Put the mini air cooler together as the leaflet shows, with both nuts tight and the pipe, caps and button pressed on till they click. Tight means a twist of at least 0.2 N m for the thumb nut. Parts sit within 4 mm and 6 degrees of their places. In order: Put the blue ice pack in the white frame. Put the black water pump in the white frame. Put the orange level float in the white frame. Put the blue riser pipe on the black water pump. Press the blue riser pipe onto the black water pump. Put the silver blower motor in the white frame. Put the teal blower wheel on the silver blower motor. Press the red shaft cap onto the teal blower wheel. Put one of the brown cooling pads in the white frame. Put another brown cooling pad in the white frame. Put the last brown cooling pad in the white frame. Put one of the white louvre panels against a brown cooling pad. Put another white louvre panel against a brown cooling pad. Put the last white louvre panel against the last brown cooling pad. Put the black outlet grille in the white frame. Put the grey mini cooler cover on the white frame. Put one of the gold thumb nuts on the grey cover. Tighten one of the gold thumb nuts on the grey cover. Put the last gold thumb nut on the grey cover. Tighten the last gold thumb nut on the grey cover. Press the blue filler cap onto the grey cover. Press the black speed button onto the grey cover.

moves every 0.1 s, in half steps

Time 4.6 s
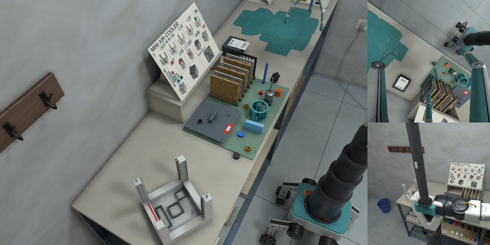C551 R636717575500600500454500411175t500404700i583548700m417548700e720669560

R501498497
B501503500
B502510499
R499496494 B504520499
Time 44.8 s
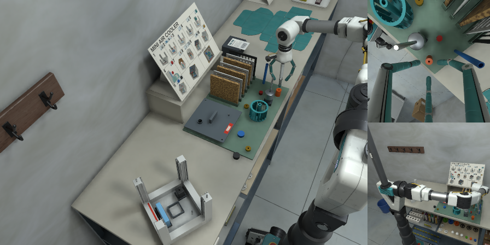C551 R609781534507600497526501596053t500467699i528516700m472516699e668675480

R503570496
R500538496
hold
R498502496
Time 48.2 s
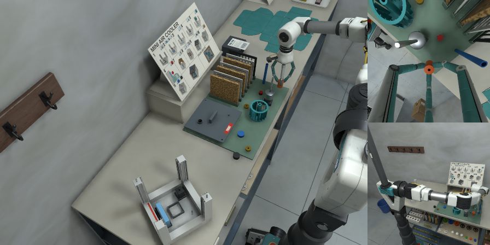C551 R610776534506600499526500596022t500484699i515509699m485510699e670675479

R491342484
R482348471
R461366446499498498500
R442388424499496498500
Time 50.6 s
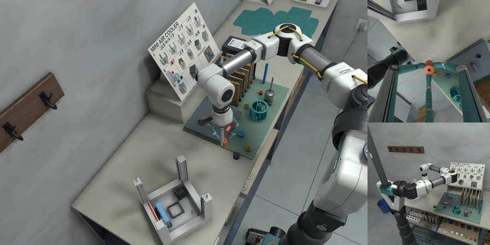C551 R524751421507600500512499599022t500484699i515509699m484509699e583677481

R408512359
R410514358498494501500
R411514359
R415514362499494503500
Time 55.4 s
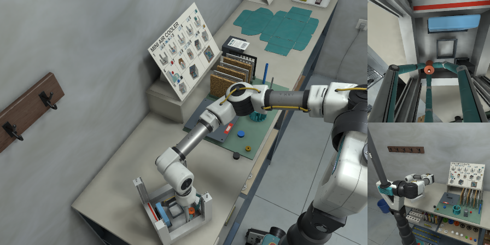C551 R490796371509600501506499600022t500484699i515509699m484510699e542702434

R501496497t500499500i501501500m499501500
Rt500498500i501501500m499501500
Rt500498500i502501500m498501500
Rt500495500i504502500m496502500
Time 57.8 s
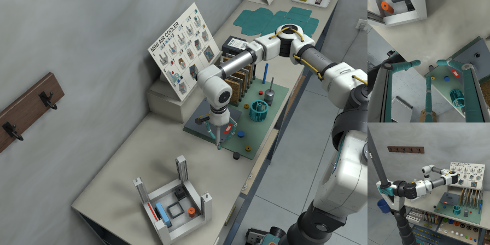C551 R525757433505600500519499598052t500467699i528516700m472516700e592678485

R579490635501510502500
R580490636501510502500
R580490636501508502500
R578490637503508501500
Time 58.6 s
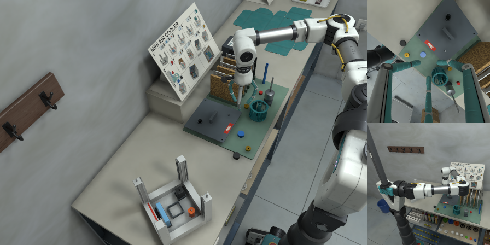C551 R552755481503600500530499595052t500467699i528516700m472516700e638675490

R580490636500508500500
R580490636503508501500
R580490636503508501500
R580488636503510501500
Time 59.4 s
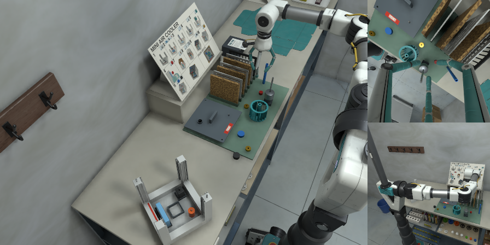C551 R579752529501600499540500592052t500467699i528516700m472516700e656674485

R573490624503508501500
R564494608503508501500
R556504593503506501500
R544526572503506501500
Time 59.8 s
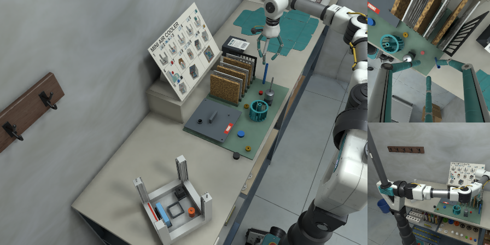C551 R590752550500600499544501590052t500467699i528516700m472516700e654675486

R533546555e473508508
R520556532e474508507
R510550515
R504532503
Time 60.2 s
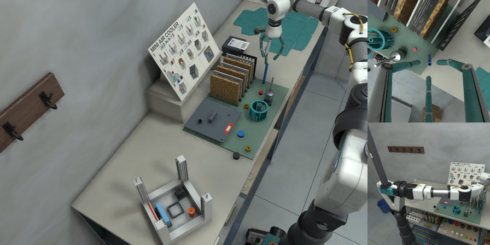C551 R595760558500600499546500589052t500467699i528516700m472516700e650676487

R503516496
hold
hold
hold
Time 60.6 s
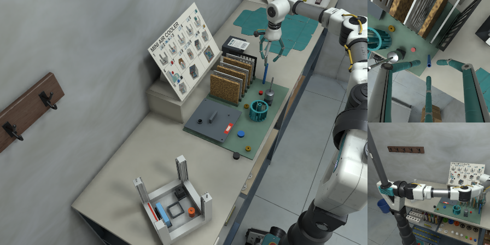C551 R595763558500600500546500589052t500467699i528516700m472516700e650676487

R500496496
hold
hold
R499494494
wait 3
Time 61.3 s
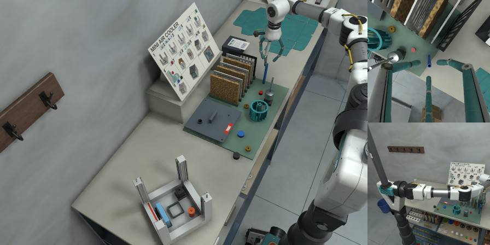C551 R595763558500600500546500589052t500467699i528516700m472516700e650676487

R500514496t500502500i497499500m503499500
R500532496t500504500i496498500m505497500
R500550496t500504500i496497500
R501558497t500504500i496497500m504497500
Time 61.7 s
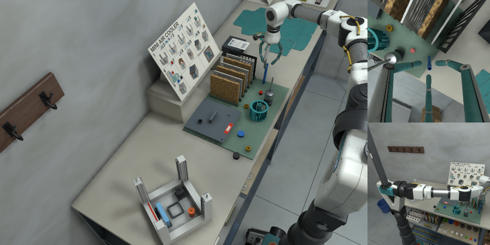C551 R594769558500600500546500589042t500472699i524513699m477513700e649677487

R503564496t500504500i496498500m504497500
R503566496t500504500i496498500m505498500
R502566495t500504500i496498500m505498500
R500562496t500504500i496498500m505498500
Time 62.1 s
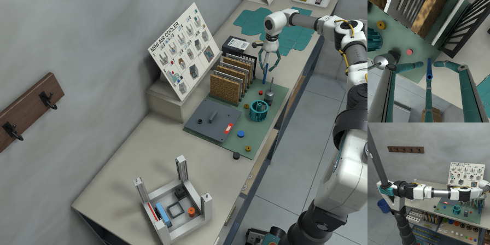C551 R595779558500600500546500589032t500476699i519511699m482511700e646681488

R500556496t500504500i496498500m504497500
R500548496t500504500i496498500m504497500
R501534497t500504500i496498500m504497500
R502522495t500504500i496498500m504498500
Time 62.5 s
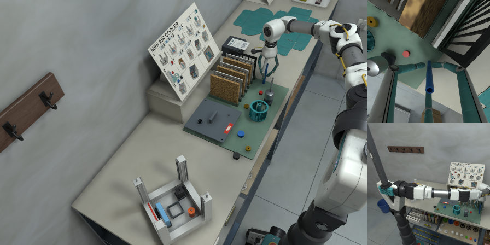C551 R595789558500600500546500589018t500483699i514508699m488507700e644684488

R500510496t500504500i496497500m504498500
R502504495t500504500i496497500m504498500
Rt500504500i496497500m501500500
R500498496t500504501i500501500
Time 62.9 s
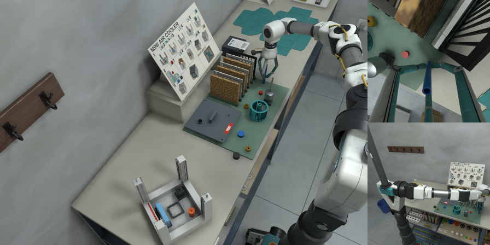C551 R595790558500600500546500589012t500487699i511506700m489506700e643685488

Rt500504500
Rt500502499i494497498m507496498
Rt500504497i487492495m512493495
Rt500505497i487492495m512493495
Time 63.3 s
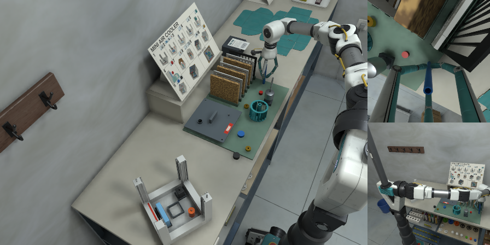C551 R595791558500600500546500589010t500489699i510506700m490505700e643685488

Rm511495496
Ri489495496
Rm511496496
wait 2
R502474495
R502450495
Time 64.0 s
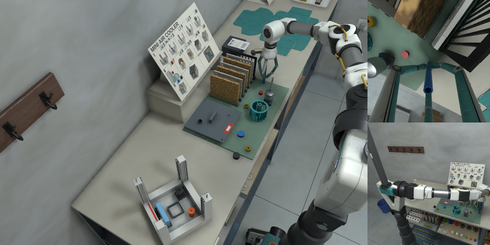C551 R595790558500600500546500589009t500489698i510505699m490505699e643685488

R502422495
R499410494
R494412485
R486422474
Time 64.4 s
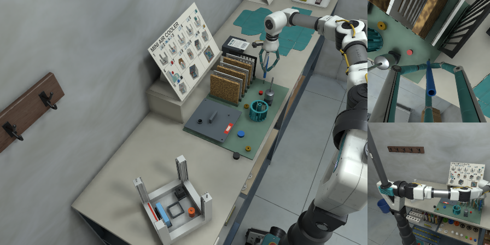C551 R594777557500600500546500589009t500489698i510505699m490505699e648680487

R473440455t500505499i488495496m512497497
R458456436
R443466413
R427468392
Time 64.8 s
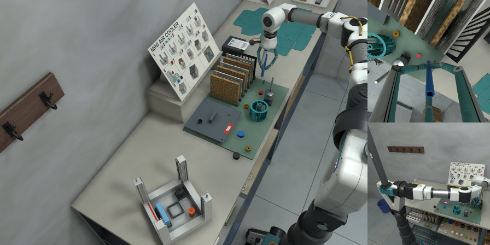C551 R588768548500600501546499589009t500489699i510505699m491506700e652677486

R415466375i488494496m511495495
R412466366
R408464363t500506498i487494495m512494495e485492506
R408464363t500507498e471490509
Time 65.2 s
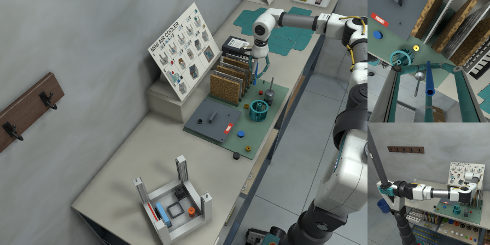C551 R573763527500600501546499589009t500489699i510505700m491505700e652676486

R407464364m513495495
R407466364
R408466363
R408466363
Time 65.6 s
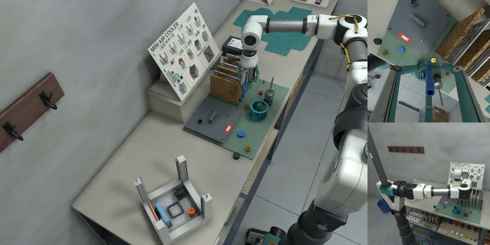C551 R557757504500600501546499589009t500489699i510505700m491506700e644675488

R408466361
R406466362
R407466364e401492507
R407464364
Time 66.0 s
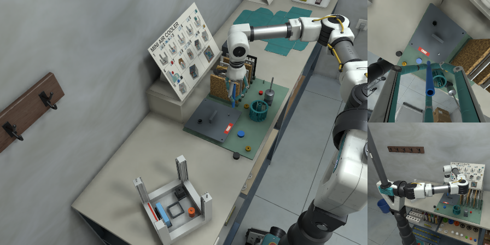C551 R540752481500600501546499589009t500489699i510505700m491506700e628675490

R408464363
R410464362
R408466363
R409466365
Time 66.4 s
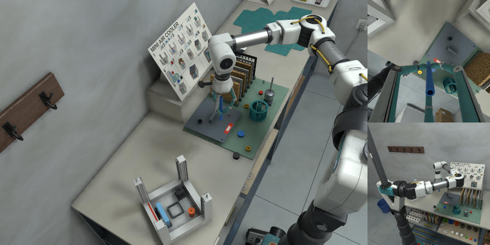C551 R526747461500600500546499589009t500489699i510505700m491506700e607673489

R407466364e371486464
R408464363e372484454
R408466363
R408466363
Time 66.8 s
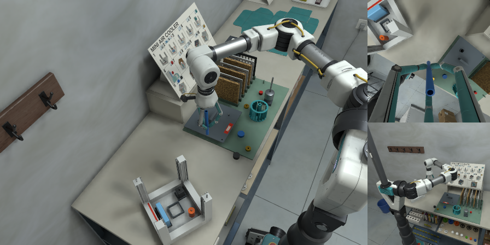C551 R508741435501600500546499589009t500489699i510505700m491506700e583671481

R408466363
R409466365
R416470373e396482416
R421480381e407486414
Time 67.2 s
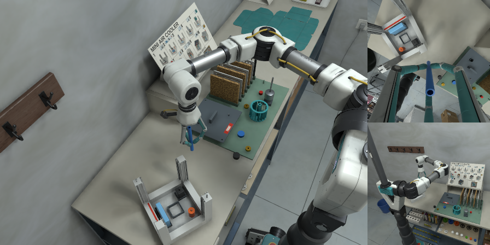C551 R492736412501600500546499589009t500489699i510505700m491506700e561668466

R429504393e421496418
R435534403
R452570426
R468598451
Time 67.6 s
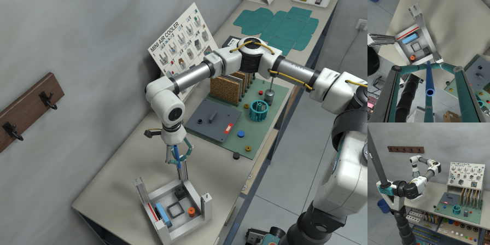C551 R480740396501600500546499589009t500489699i510505700m491506700e548669452

R484620475t500507497i486493494m513493495
R494632489
R500624496
R504606498i487493495m513494495
